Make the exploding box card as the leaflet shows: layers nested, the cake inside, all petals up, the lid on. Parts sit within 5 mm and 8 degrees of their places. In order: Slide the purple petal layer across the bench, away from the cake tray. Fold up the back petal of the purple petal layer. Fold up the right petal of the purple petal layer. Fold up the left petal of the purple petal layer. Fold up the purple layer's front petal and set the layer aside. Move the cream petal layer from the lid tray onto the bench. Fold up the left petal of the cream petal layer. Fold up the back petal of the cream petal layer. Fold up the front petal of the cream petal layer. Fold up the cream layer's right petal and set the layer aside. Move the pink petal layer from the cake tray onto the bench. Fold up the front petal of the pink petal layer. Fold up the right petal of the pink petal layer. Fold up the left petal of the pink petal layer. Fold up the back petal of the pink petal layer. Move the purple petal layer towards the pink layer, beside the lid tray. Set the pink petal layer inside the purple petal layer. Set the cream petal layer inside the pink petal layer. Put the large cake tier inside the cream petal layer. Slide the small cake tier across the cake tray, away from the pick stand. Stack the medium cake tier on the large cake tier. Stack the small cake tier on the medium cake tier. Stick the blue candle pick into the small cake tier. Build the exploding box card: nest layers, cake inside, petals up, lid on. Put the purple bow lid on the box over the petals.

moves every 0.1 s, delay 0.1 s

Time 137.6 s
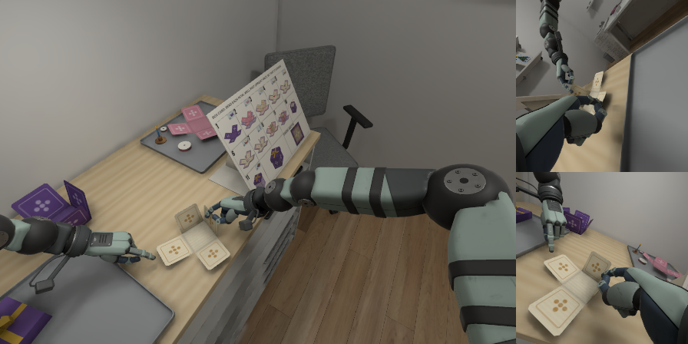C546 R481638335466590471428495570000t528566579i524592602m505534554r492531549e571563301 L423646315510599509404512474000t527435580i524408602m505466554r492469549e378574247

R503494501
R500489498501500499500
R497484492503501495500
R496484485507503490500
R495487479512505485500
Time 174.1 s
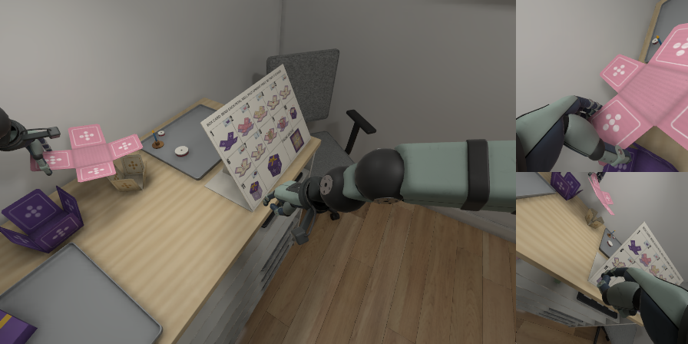C546 R517615328500600500437500577000t528566579i524593602m505534554r492531549e589534281 L367606360495600497554500416075t516503605i519413605m502419605r489418604e388569278

B488506501
hold
hold
hold
hold
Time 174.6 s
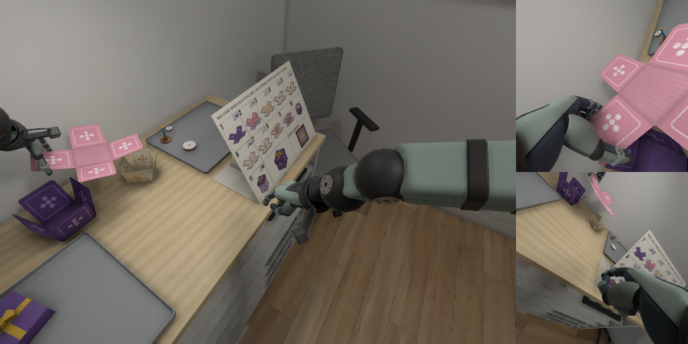C546 R517615328500600499437500577000t528566579i524593602m505534554r492531549e589534281 L367606360495600497554500416075t516503605i519413605m502419605r489418604e389569278

hold
hold
hold
hold
hold
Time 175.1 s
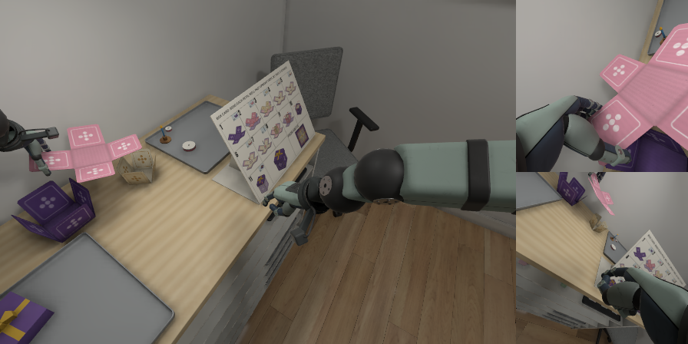C546 R516615327500600500437500577000t528566579i524593602m505534554r492531549e589534282 L367606360495600497554500416075t516503605i519413605m502419605r489418604e388569278

hold
L509501496500504500500
L519504495500509500500
L533508493500516500500e492500486
L545512492500522500500e491502483
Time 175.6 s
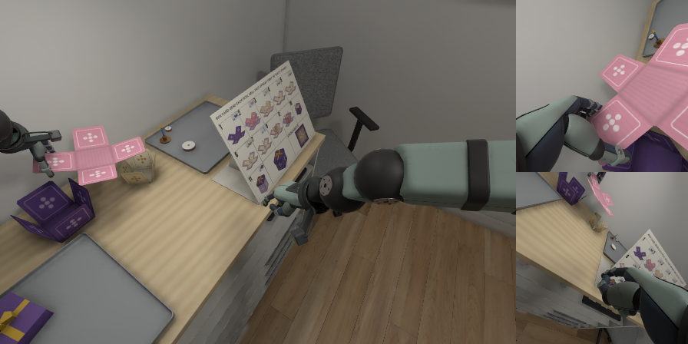C546 R516615327500600500437500577000t528566579i524593602m505534554r492531549e589533281 L372608359495600497547500412075t516503605i519413605m502419605r489418604e386570275

L553515490500525500500
L555516490500526500500
L555515490500527499500
L554516490500527499500
L554516490500527500500
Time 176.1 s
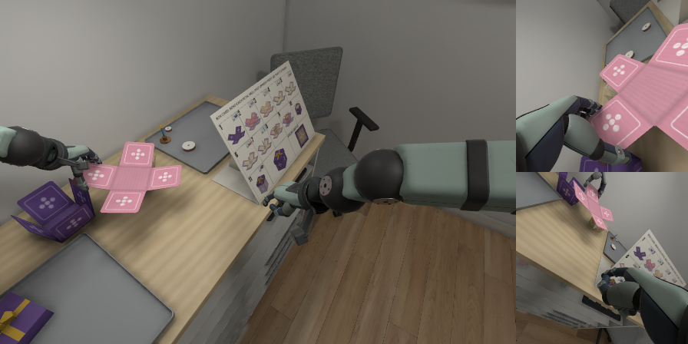C546 R516615327500600500437500577000t528566579i524593602m505534554r492531549e589534282 L398616355494600500503500400075t516503605i519413605m502419605r489418604e383572269

L554515490500527500500
L554515491500527499500
L554515491500527499500
L554515491500527500500e507507516
L554515490500526500500e510508519
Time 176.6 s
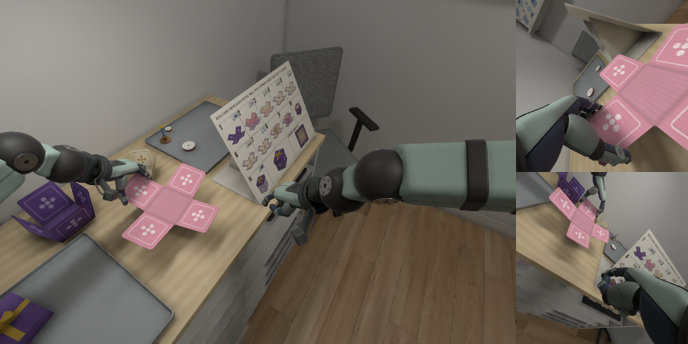C546 R516615327500600500437500577000t528566579i524593602m505534554r492531549e589534282 L426624352495600502456500410075t516503605i519413605m502419605r489418604e385574273

L553515491500525499500e512509520
L549514491500524499500
L539511493500519500500
L527507494500513500500
L514503497500507500500
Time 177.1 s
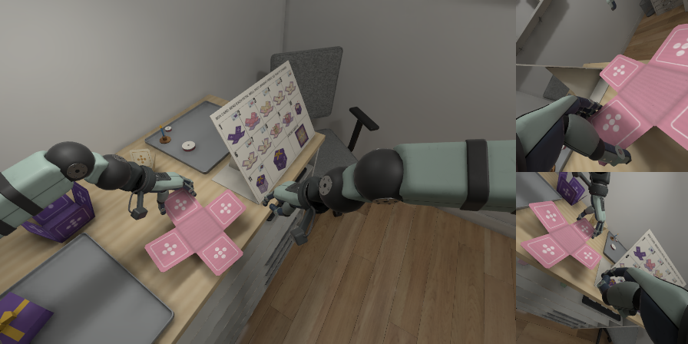C546 R516615327500600500437500577000t528566579i524593602m505534554r492531549e588534281 L450632348496600504424499435075t516503605i519413605m502419605r489418604e390577282

hold
hold
hold
L500504499499500499500
L500509499497500498500
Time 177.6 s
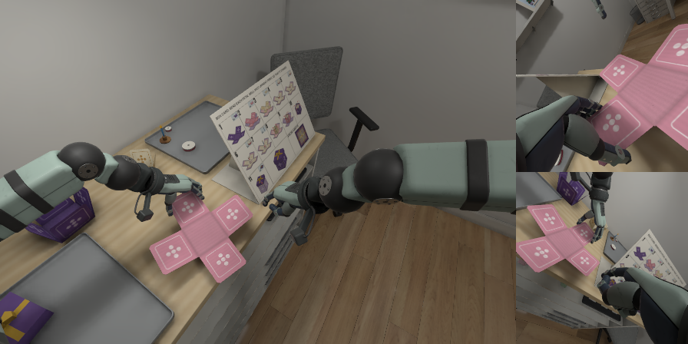C546 R516615327500600500437500577000t528566579i524593602m505534554r492531549e588534281 L452632348496600504422499438075t516503605i519413605m502419605r489418604e391578282

L500516499495501497500
L500520500494501496500
L499522500494501496500
L499521500494501496500
L500520499495501497500
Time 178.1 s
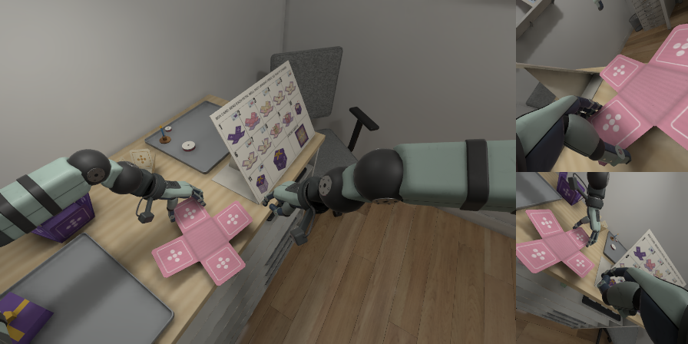C546 R516615327500600500437500577000t528566579i524593602m505534554r492531549e588534281 L451642348503600494421498439075t516503605i519413605m502419605r489418604e392581284

L500516500497500497500
L500512499
L501507499
hold
L501500499
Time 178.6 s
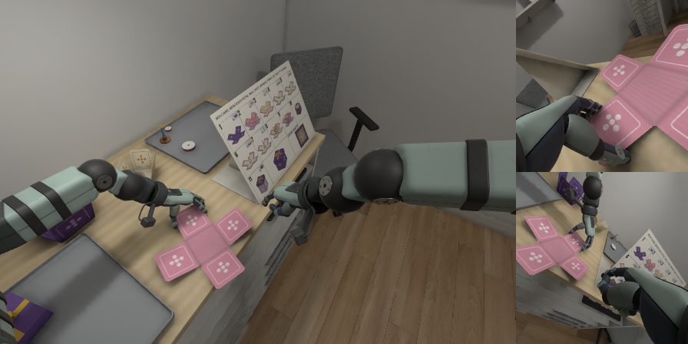C546 R516615327500600500437500577000t528566579i524593602m505534554r492531549e588534281 L451649348506599490420499440075t516503605i519413605m502419605r489418604e393583285

hold
hold
R498508504497499504500 Lt500495501i500503501m500501500r500501500
R495518510494498509500 Lt500501500i500501500m500501500r500500501
R491533518490496515500 L501499499i500499500m500499500r500499500
R488543524487495520500 Lr500499500
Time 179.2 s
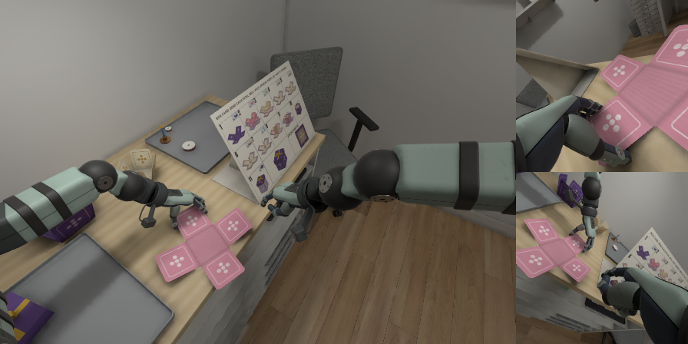C546 R513622331489599491434499575000t528566579i524593602m505534554r492531549e591542286 L451649348506599490420499440077t516505604i519412605m502418605r488417604e393583285

R489548525486495520500 L501495499t500500501i500498500m500498500r500499500
R490545521488495518500 L500489499m500498500r500498500
R493533512493497512500 L500480497t500504499i500496498m500494500r500495498
R497521505497499506500 L500474493500500501500t498509497i500493497m500491499r501491496e498493498
R499508500 L500476482501500501500t498513494i499490494m501489496r501489495e492494489
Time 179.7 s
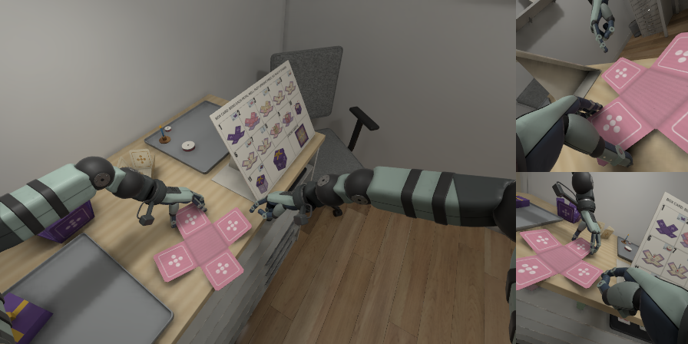C546 R508641339466590473430495571000t528566579i524593602m505534554r492531549e589565294 L451642347506599490420499439081t516509604i519410604m502412605r489412602e392580283

R500502498500500501500 L498483469502499502500t498509495i499492495r501491495e486497481
L497490454504499503500t498504497i499496497r500494497
L496497444505499503500t500501499i500499498
R501500499 L497503443505499503500t499500500m500499500r500499500
L498506451504499502500i500498498r500501501
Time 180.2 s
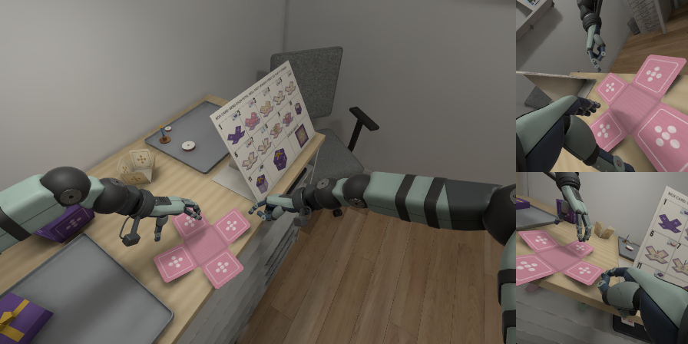C546 R508642339465590472430495571000t528566579i524593602m505534554r492531549e589566295 L450638328502600496421499438081t513517600i517407602m503404601r489402598e382578266

L499508467503500502500t500501500
L500508483t499500500i500497498
L501506493t500500501i500497498
Lt500499500
hold
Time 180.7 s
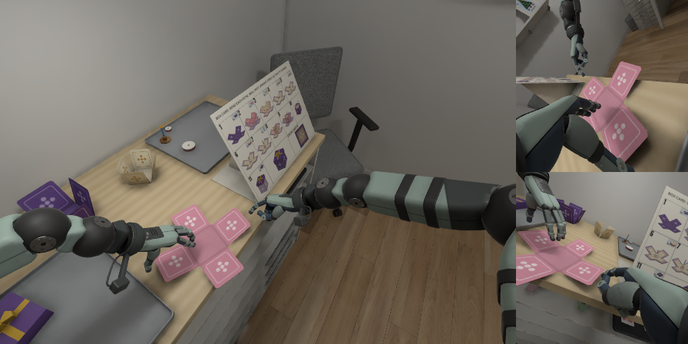C546 R508642340465590472430495571000t528566579i524593602m505534554r492531549e589566295 L449642316499600500422499438081t512518600i517407603m503404602r489403599e380577259

hold
Lt500501500
Lt500501500i500495498
Lt515491503i501492496m500498500
Lt539467501i503484490m500489498r500495498
Lt551440487i504479484m500479493r498488494
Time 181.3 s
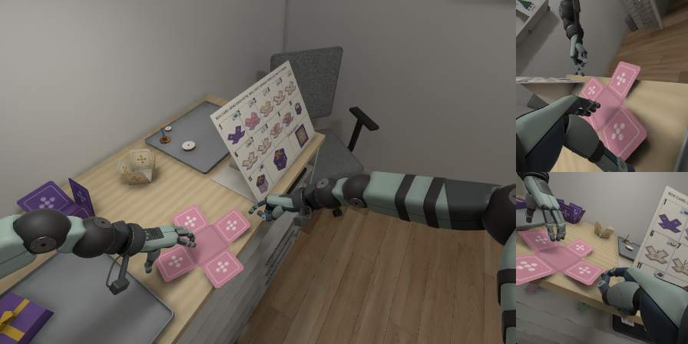C546 R508642340465590472430495571000t528566579i524593602m505534554r492531549e589566295 L449642316499600500422499438081t520513602i518403601m503402602r489403599e380577259

Lt536422469i504479482m500475488r497483491
Lt503424462i503486487m500481489r496482487
Lt485449471i502492492m501489492r498489491
Lt480473485i501497497m501495495r499492492
Lt488492498i501499499m500504504r500497497
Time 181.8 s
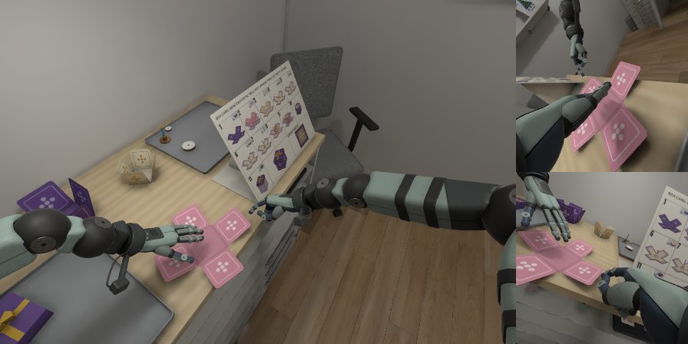C546 R508642340465590472430495571000t528566579i524593602m505534554r492531549e589566295 L449642316499600500422499438027t554417564i522382584m504373588r486381585e380577259

L500499499t493504507i501508508m500543519r500516511
Lt490512514i502516513m500583502r504563515
Lt484517514i502522515m501584466r506587485
Lt483513510i501514509m501553451r505568455
Lt487509504i500510505r503531451
